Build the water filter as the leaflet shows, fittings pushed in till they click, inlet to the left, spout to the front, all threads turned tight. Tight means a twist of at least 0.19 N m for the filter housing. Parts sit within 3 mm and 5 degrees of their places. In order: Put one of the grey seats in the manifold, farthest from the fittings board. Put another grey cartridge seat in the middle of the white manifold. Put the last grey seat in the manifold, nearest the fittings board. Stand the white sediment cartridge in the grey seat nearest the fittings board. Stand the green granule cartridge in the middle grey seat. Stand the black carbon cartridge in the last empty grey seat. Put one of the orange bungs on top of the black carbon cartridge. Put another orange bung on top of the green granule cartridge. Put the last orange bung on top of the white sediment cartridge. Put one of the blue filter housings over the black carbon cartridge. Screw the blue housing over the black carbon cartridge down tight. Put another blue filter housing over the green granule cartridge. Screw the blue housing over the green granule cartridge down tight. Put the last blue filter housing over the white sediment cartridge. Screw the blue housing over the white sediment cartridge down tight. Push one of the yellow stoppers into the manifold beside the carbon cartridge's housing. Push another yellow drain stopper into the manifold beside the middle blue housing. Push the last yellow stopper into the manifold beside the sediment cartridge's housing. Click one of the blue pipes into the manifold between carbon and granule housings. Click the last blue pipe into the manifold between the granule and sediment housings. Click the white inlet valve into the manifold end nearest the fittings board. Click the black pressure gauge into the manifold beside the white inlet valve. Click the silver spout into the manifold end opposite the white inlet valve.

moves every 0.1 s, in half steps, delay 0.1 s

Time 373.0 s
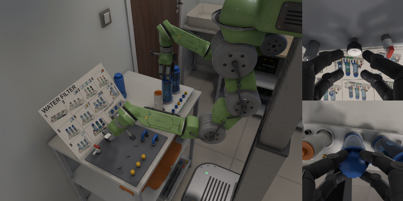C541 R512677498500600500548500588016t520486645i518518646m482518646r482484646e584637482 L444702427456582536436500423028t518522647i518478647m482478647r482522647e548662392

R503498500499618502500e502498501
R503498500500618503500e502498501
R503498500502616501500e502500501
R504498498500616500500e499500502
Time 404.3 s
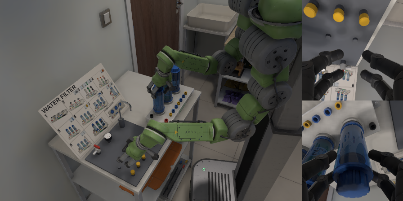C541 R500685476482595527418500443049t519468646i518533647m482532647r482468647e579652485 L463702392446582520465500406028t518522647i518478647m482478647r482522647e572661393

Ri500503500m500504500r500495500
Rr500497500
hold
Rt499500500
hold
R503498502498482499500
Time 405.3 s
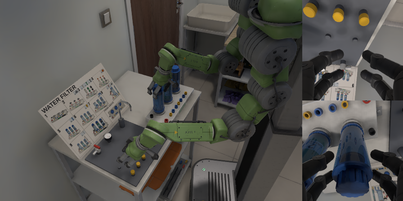C541 R500684476478596518439500421056t518464646i518536647m482536647r482464647e582653487 L462702392446582520465500406028t518522647i518478647m482478647r482522647e572661393

R499484504495388478500
R498482503500386477500
R497480500505386478500
R500480500508386481500
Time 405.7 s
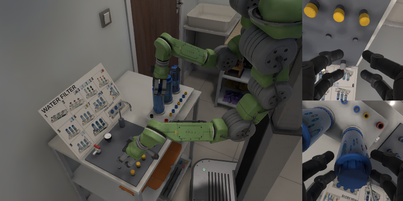C541 R499681477487599498515500401056t518464646i518536647m482536647r482464647e579647489 L463702392446582520465499406028t518522647i518478647m482478647r482522647e571661393

R501482498510388487500
R503484500508388493500
R503486500505386497500
R504490501503386500500e498482499
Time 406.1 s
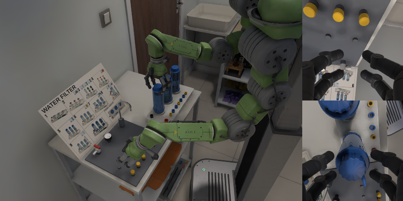C541 R499678477500600499584500445056t518464646i518536647m482536647r482464647e573636488 L462702392446582520465500406028t518522647i518478647m482478647r482522647e572661393

R502494501500386503500e500496500
R502496501499388502500e500502500
R502498501500388500500e498502499
R502500501502386501500e498502499
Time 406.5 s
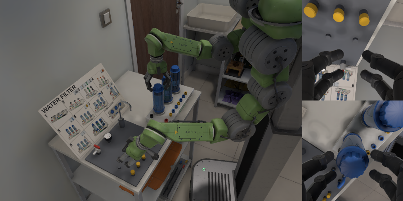C541 R499676477500600499597500526056t518464646i518536647m482536647r482464647e573633488 L463702392446582520465500406028t518522647i518478647m482478647r482522647e572661393

R503500500499386502500e500500500
R503498500499388502500e502500501
R502498501500388500500e500500500
R502498501502388501500e498500499
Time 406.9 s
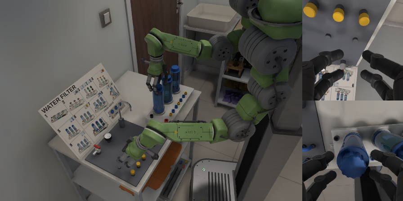C541 R499676476500600499545501589056t518464646i518536647m482536647r482464647e573633488 L462702392446582520465500406028t518522647i518478647m482478647r482522647e572661393

R502500501500388500500
R503500500500398500500e502494501
R503498500499416502500
R503498500499446502500
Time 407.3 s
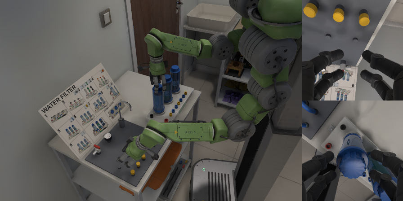C541 R499676477500600500468500595056t518464646i518536647m482536647r482464647e573632488 L462702392446582520465500406028t518522647i518478647m482478647r482522647e572661393

R503498502500476500500
hold
hold
Ri500499500m500499500r500501500
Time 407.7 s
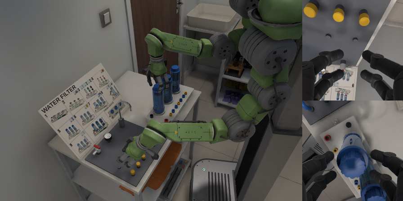C541 R499676477500600500445500584056t518464646i518536647m482536647r482464647e574631488 L463702392446582520465500406028t518522647i518478647m482478647r482522647e571662393

Rt500505501i500495500m500495500r500505500
hold
Rt500505500i500495500m500495500r500505500
Rt500506500i500495500m500494500r500505500
Rt500506500i500495500m500494500r500505500
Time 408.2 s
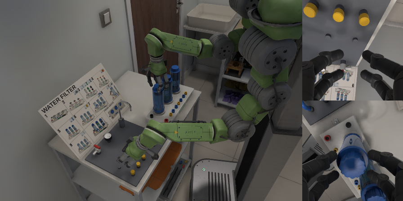C541 R499676477500600500445500584045t518470647i518531647m482531647r482469647e574631488 L463702392446582520465500406028t518522647i518478647m482478647r482522647e571662393

Rt500505500i500495500m500494500r500505500
Rt500506500i500495500m500494500r500505500
Rt500506500i500495500m500494500r500505500
Rt500506500i500495500m500494500r500505500
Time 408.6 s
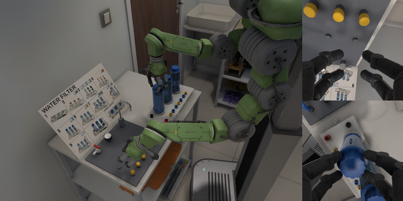C541 R499676477500600500445500584031t518478647i518525647m482523647r482475647e574631488 L463702392446582520465500406028t518522647i518478647m482478647r482522647e571662393

Rt500506500i500495500m500494500r500505500
Rt500500499i500495500m500497500r500505500
Ri500499500m500499499r500505500
Rt500504499i500498499m500496499r500502500
Rt500519494i500478491m500477490r500521491
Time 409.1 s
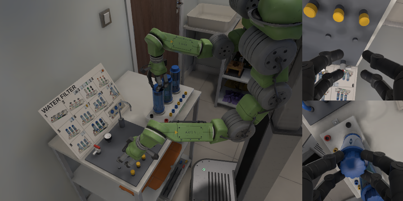C541 R499676477500600500445500584026t518479647i518521647m482520647r482480647e574631488 L463702392446582520465500406028t518522647i518478647m482478647r482522647e571662393

Rt500528488i500465482m500463481r500534482
Rt500527487i500465481m500463480r500534481
R502498501500518500500t500527486i500463480m500462478r500535480
R503498500500548500500t499530483i500460475m500459474r500538476
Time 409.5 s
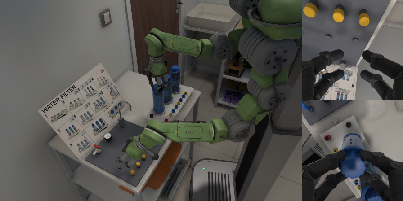C541 R499676477500600500446500584019t519483646i518518646m482517646r482484646e574632488 L463702392446582520465500406028t518522647i518478647m482478647r482522647e571662393

R503498500500578500500t499532482i500458473m500457472r500541474
R501498498500602500500i500457473m500456471r500541473
R501498498500614500500t499533480i500455470m500454468r500543470
R503498500499618502500e497512500
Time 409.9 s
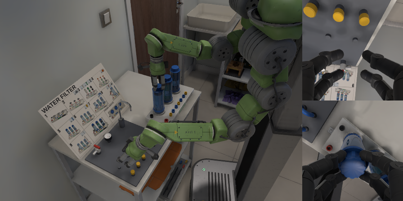C541 R499676477500600500495500600018t519484646i518518646m482517646r482484646e573634488 L462702392446582520465500406028t518522647i518478647m482478647r482522647e571662393

R503498500499618502500
R501498498500618500500e496504499
R501498498500620500500e497498498
R503498500499618502500e498498499
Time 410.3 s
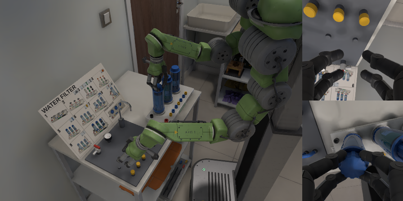C541 R499677476500600500573500568018t520484646i518518646m482517646r482484646e572637488 L462702392446582520465500406028t518522647i518478647m482478647r482522647e572661393

R503498500499618502500e498500499
R501498498500618500500e497500498
R501498498500618500500e497500498
R503498500500618500500e500500500
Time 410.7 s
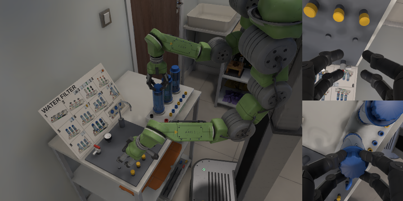C541 R499677476500600500599500488018t520484646i518518646m482517646r482484646e572637488 L462702392446582520465499406028t518522647i518478647m482478647r482522647e572661393

R502498501500620500500e498500499
R502498501502618501500e500500500
R503498500502618501500e498498499
R503498500500620500500e497498498
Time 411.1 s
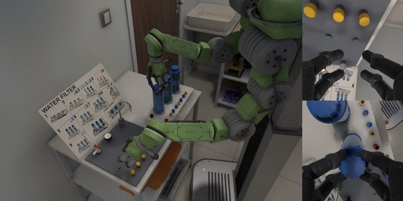C541 R499677477500600500555500416018t520484646i518518646m482517646r482484646e572637488 L462702392446582520465500406028t518522647i518478647m482478647r482522647e572661393

R502498501500618500500e496498499
R503498500500618500500e497498498
R503498500500618500500t498532481i501455469m501455468r501543470e498498499
R503498500500618500500i501455469m501455468r501544469e497498500
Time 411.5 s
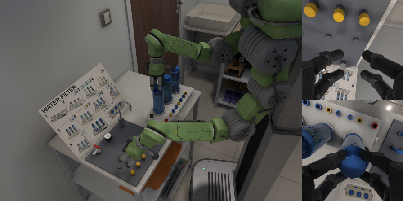C541 R499677477500600500470500405018t520484646i518518646m482516646r482484646e572637488 L463702392446582520465499406028t518522647i518478647m482478647r482522647e572661393

R503498500500618500500i501455469m501455468r501544469e497498500
R503498500500618500500i501455469m501455468r501543469e497498500
R503498500498620499500i502455469m502455468r502543469e497498500
R503498500498618499500i502455469m502455468r502543469
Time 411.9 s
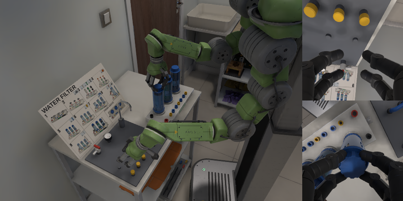C541 R499677477500600500408500461018t520484646i518518646m482517646r482484646e572637488 L463702392446582520465499406028t518522647i518478647m482478647r482522647e572661393

R503498500500620500500t497532481i502455469m502455468r502543469e493512499
R503498500500618500500i502455469m502455468r502543469
R503498500500606500500i502455469m502455468r502543469
R501498498498588499500i502455469m502454468r502543470
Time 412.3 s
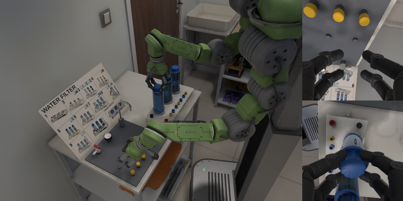C541 R499677477500600500411500546018t519484646i518518646m482517646r482484646e572639488 L463702392446582520465500406028t518522647i518478647m482478647r482522647e572661393

R503498500498556499500i502455469m502454468r502543470
R502498501499524502500i502455469m502454468r502543469
Ri502455469m502454468r502543469
R503498500500500500500i502455469m502455468r502543469
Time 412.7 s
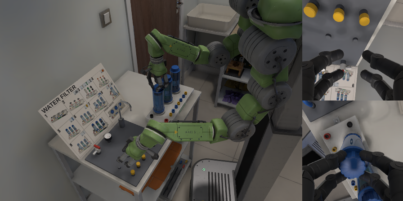C541 R499677477500600500440500580018t519484646i518518646m482517646r482484646e571642488 L462702392446582520465500406028t518522647i518478647m482478647r482522647e572661393

Ri502455469m502454468r502543470
Rt498531483i502456472m502456471r502542472
Rt499516493i501476489m501476489r501523489
Rt500499500i500500501m500500501r500501500
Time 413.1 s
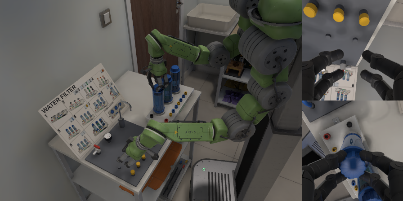C541 R500677477500600500440500580019t519483646i518518646m482517646r482484646e571642488 L462702392446582520465500406028t518522647i518478647m482478647r482522647e572661393

Ri500501500m500501500r500499500
R502498501498502499500t500499500i500501500m500501500r500499500
R502498501498500499500t500499499i500501499m500501499r500499499
R502498501500496500500t500498499i500502499m500502499r500498499
R503498500499478502500t499493500i500507500m500508500r500493500
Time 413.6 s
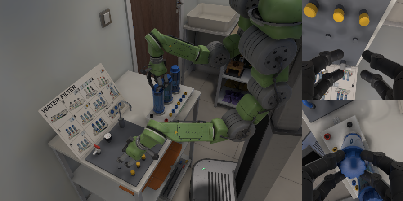C541 R499677477501600500440501580025t519480646i518521646m482520647r482481646e571642488 L463702392446582520465500406028t518522647i518478647m482478647r482522647e572661393

R503498500499454502500t499492501i500508501m500508500r500492501
R502498501502426501500t499495501i500504501m500505500
R502498501502400501500m500501500r500498500e507476501 Le500502500
R502498501500386500500i500499500
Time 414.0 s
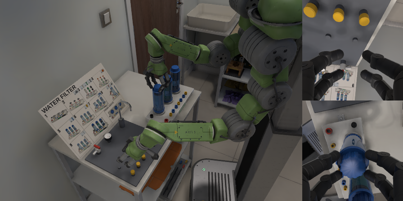C541 R499677477500600500413500549039t518473647i518528647m482527646r482473647e572639488 L463702392446582520465500406028t518522647i518478647m482478647r482522647e572661393

R502498501499382502500t500501500
R502498501499382502500
R502498501500382500500
R502498501500382500500
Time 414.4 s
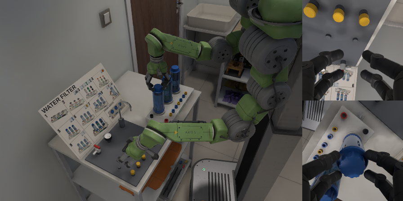C541 R499677477500600499403499474037t518474647i518527647m482527647r482474646e573635488 L463702392446582520465500406028t518522647i518478647m482478647r482522647e572662393

R503498500499382502500e500494500
R503498500499384502500e497506500 Le500498500
R502498501500384503500
R502500501500382500500e497498500
